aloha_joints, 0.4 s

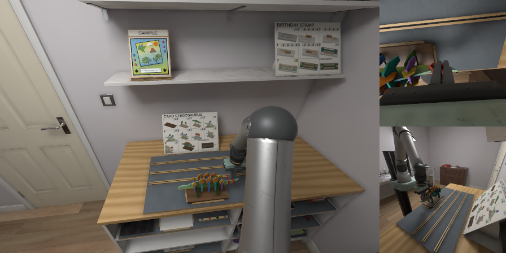R joints 17 32 -2 109 1 38 -19, 506 -153 941, 0 0 -100, -1 -100 0, 3. Torso joints 571. Base. Camera 21 139 1603, 83 -10 -55, -12 -99 0
[0.291, 0.566, -0.032, 1.903, 0.024, 0.671, -0.331, 0.03, 0.571, 0.000, 0.000, 0.000]

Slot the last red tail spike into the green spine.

[0.291, 0.575, -0.031, 1.905, 0.025, 0.659, -0.331, 0.00, 0.571, 0.000, 0.000, 0.000]
